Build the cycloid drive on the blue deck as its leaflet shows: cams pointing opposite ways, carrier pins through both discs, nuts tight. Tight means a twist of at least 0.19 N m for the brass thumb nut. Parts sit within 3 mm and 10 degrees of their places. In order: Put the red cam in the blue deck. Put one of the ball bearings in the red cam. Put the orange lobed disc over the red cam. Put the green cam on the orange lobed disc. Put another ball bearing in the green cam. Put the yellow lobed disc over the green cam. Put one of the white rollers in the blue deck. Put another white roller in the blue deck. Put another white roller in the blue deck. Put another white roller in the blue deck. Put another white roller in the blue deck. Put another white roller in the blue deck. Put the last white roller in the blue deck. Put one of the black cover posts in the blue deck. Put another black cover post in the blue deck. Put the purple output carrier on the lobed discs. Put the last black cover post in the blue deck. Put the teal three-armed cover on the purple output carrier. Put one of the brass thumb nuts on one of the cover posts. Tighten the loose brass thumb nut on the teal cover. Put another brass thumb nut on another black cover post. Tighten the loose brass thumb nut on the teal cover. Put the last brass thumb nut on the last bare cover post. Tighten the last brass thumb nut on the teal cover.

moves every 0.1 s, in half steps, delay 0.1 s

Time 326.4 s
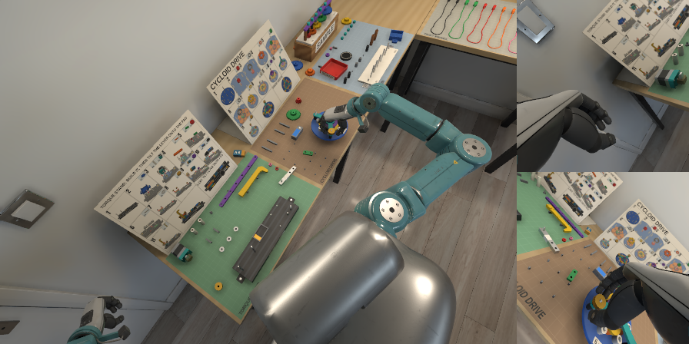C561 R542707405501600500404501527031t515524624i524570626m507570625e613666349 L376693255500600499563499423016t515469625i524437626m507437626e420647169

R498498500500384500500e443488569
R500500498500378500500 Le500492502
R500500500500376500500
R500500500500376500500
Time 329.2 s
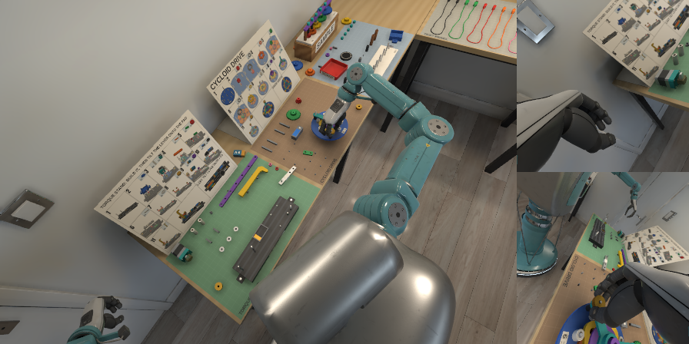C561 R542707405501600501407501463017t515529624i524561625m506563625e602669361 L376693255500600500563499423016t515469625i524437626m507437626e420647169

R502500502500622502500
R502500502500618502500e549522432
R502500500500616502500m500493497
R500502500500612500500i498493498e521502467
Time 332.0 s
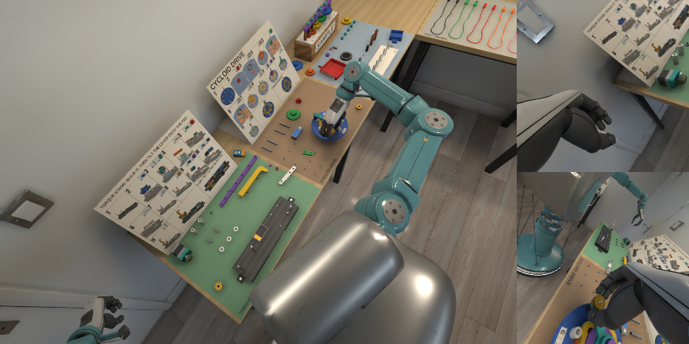C561 R542707405499600500442500419030t516524624i524570626m506570625e592659370 L376693255500600499563499423016t515469625i524437626m507437626e420647169

R500500500502396498500
R500502500502414498500
R500502498502424498500t499501500i500498500m500498500e458484520
R498502500500430498500t499505500i500494500m500495500e466478515
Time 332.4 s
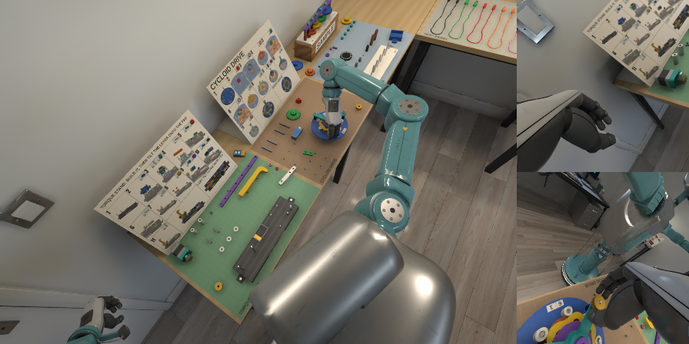C561 R542707405499600500505500400030t515524624i524569626m506569625e580655376 L376693255500600499563499423016t515469625i524437626m507437626e420646169

R500500500500434498500m500495500
R500500500500456498500t500504500i500494500m500495500
R500500500500480500500t500499500i500494500m500494500
R502500500500496500500i500494500m500494500
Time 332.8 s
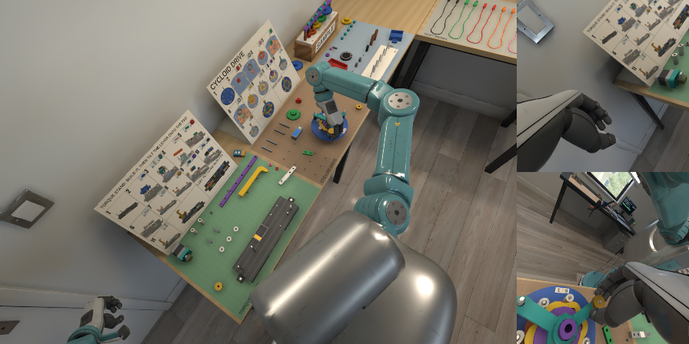C561 R542707405500600500537500407020t515528624i524563626m506563626e576651377 L376693255500600499563499423016t515469625i524437626m507437626e420646169

Rt500501500i500498500m500499500e500490500 Le498500500
Rt501507499i500498499m500499499
Rt501513497i499496498m500497498
Rt501513497i499495498m500495498
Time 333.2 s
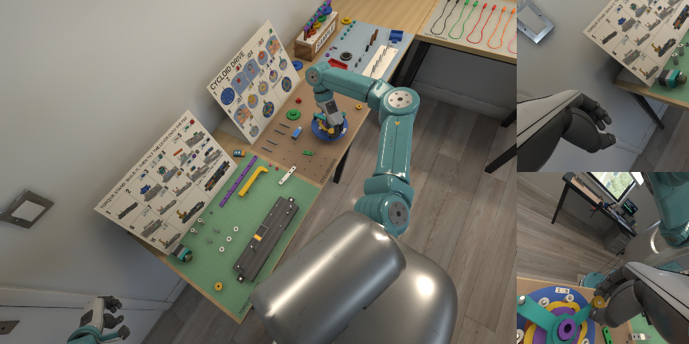C561 R542707405500600500537500407018t515528624i524561626m506562626e576650377 L376693255500600499563499423016t515469625i524437626m507437626e420646169

R500500500500506500500i499493498m500494497
R500500500500528500500
R500500500500554500500e521520493
R500500500502584500500
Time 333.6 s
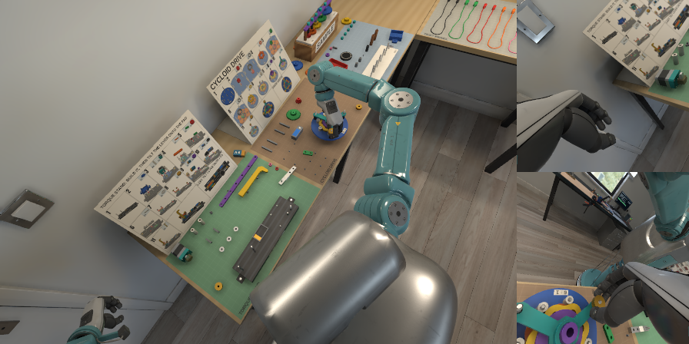C561 R542707405500600500518500402017t514529624i524560626m507562625e578652377 L376693255500600500563499423016t515469625i524437626m507437626e420646169

R500500500500606500500
R500500500500614502500t503513497i498493498m499493498
R500500500500614502500
R500500500500616500500t503514496
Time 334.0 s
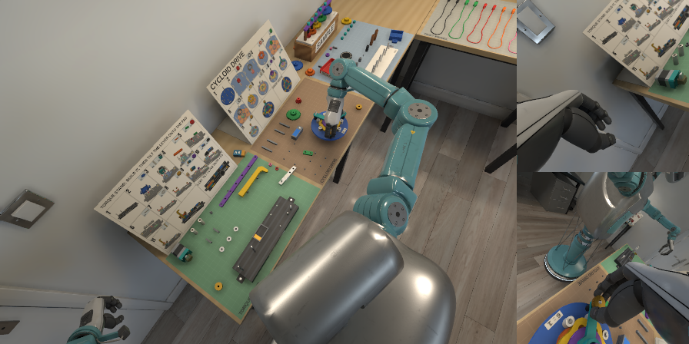C561 R542707405500600501443501418017t515529624i524561626m506562626e592661370 L376693255500600500563499423016t515469625i524437626m507437626e420647169

R500500500500616500500m500493497e574566437
R502500500500616502500
R502500500500616502500
R502502500500616500500e553540430
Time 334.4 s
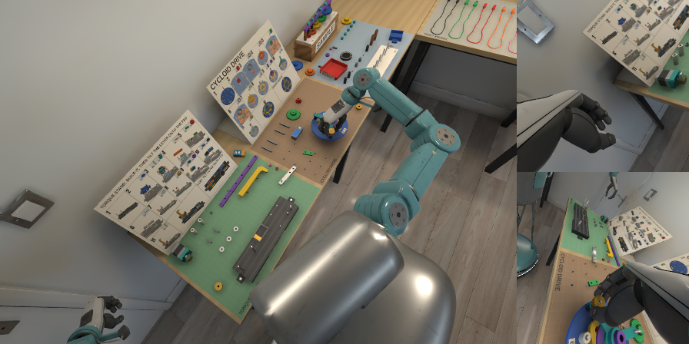C561 R542707405501600500401501488017t515530624i524561626m507562626e606673356 L376693255500600500563499423016t515469625i524437626m507437626e420647169

R502500500500614500500e542532437
R502500500500612502500
R502502500502610500500e521510465
R502502500502610500500
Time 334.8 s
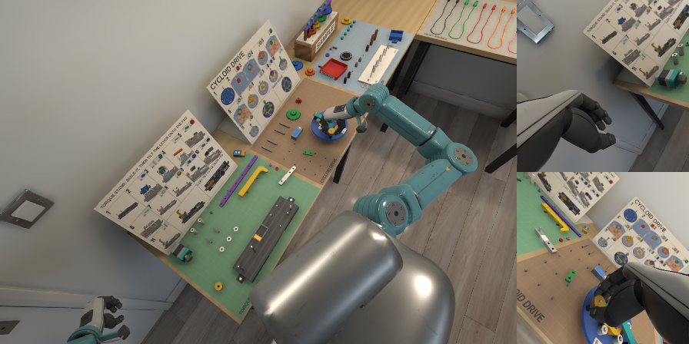C561 R541707405501600499423501564018t514530624i524561626m508565626e613677346 L376693254500600500563499423016t515469625i524437626m507437626e420647169

R502502502502612500500e497492508
R507504503500614498500t503513497
R511504506500614498500t502511497e466476555
R513502504502596498500t500505498i500501500m498493497e458472559
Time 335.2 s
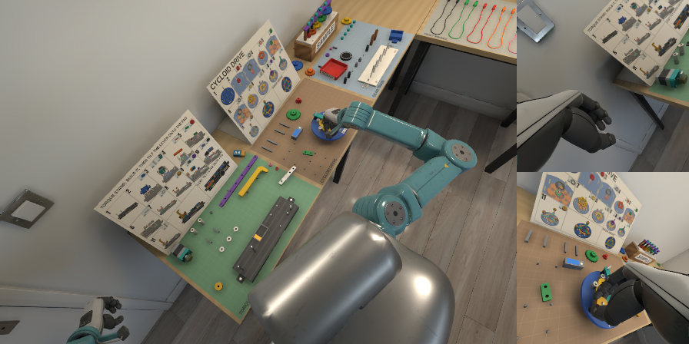C561 R540706405498600499492500600012t518533624i523557625m508565626e609673352 L375693254500600499563499423016t515469625i524437626m507437626e420647169

R512502502501566496500t497497500i500507500m499500498e470478543
R510502499499516496500t496492501i501511501m499504499e495496509
R510502499497468496500t496492501i500511501m499505500e521514475
R504502499500424498500t496493500i500508500e535528448
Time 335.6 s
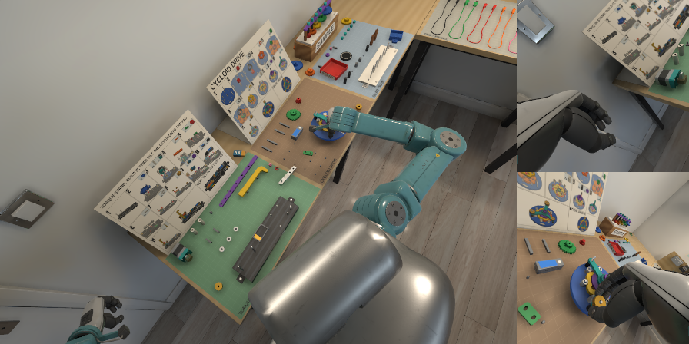C561 R542707405499600500508500600026t516526624i524567626m506568625e608672355 L376693255500600500563499422016t515469625i524437626m507437626e420647169

R500502500500398498500t499497500i500503500m500502500
R500502500500388500500e531520449
R502502500500388500500t500501500i500499500e516510471
R500500502500390502500e501506496
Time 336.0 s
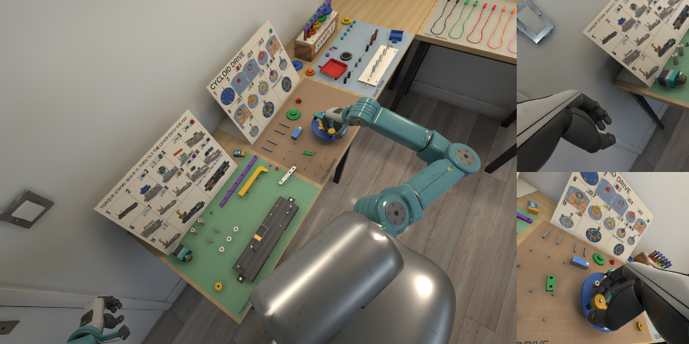C561 R542707405501600499437501578031t515523624i524570625m506569625e613676345 L376693255500600500563499422016t515469625i524437626m507437626e420647169

R500500502500392502500
R500500502500388500500e475490540
R500500500500386500500
R498500500500384500500e453470565
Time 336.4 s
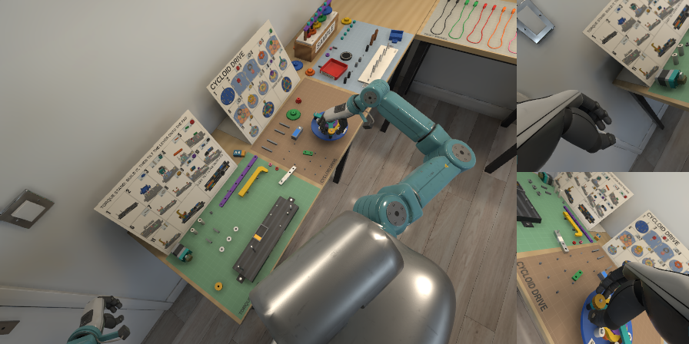C561 R542707405501600499400501509030t515524624i524569625m506570625e609674352 L376693255500600499563499423016t515469625i524437626m507437626e420647169

R498500498500384500500
R498498500500384500500
R500500500500386500500
R500500500500404500500
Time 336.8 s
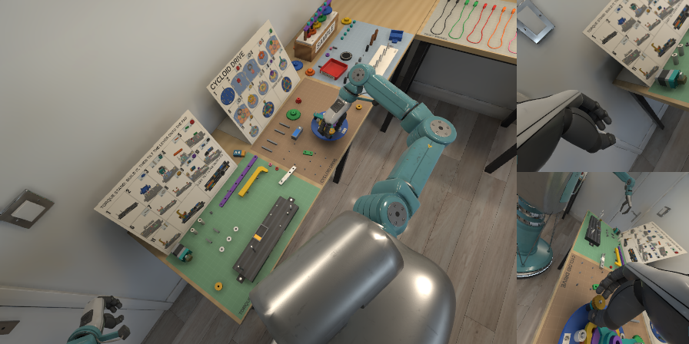C561 R542707405500600500427500432030t515524624i524569625m506570625e596663367 L376693255500600499563499423016t515469625i524437626m507437626e420647169

R500500500500428500500
R500500500502458500500
hold
hold
